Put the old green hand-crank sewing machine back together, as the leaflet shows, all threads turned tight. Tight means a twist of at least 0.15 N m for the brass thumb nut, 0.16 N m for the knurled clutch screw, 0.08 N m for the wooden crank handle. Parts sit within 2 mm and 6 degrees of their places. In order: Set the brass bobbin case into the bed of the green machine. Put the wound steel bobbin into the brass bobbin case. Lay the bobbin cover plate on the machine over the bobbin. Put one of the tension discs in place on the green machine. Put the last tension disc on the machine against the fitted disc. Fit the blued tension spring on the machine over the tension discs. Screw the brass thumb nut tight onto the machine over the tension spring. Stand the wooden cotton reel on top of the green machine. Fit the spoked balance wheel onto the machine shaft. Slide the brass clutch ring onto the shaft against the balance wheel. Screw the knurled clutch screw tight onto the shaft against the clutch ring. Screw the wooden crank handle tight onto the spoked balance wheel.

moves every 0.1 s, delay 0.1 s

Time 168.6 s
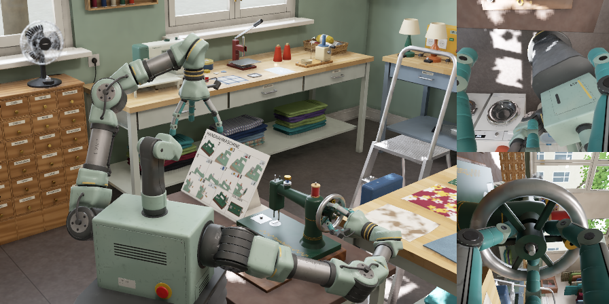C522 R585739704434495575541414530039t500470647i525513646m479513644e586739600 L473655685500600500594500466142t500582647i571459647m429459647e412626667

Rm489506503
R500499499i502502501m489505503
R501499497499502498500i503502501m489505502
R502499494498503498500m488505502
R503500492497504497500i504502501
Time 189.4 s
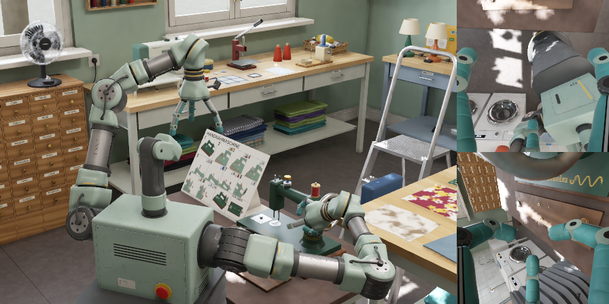C522 R553740685450561561493568427044t500470632i526515633m474515632e592722579 L473655685500600500594500466142t500582647i571459647m429459647e412627667

R442519526471501476500
R441524531472501475500
R442528533472500475500
R444530533473500476500
R448529530474500478500
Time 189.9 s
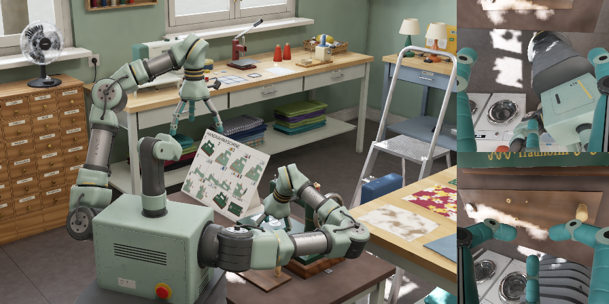C522 R529751697478594527510530405044t500470632i526515633m474515632e585719623 L473655685500600500594500466142t500582647i571459647m429459647e412627667

R456525525479500481500
R466519519484500486500
R479511510491500491500
R490504504
R497500500499500499500
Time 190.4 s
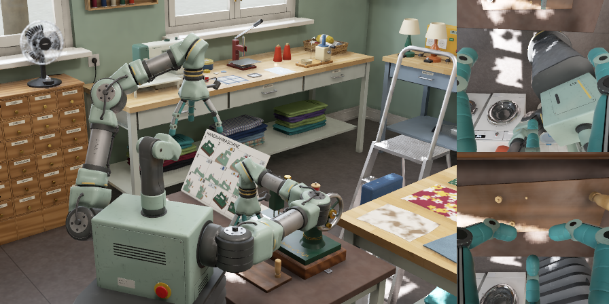C522 R515761706500600500514500401044t500470632i526515633m474515632e563710654 L473655685500600500594500466142t500582647i571459647m429459647e412626667

hold
hold
B501501501
B507507511
B516518527
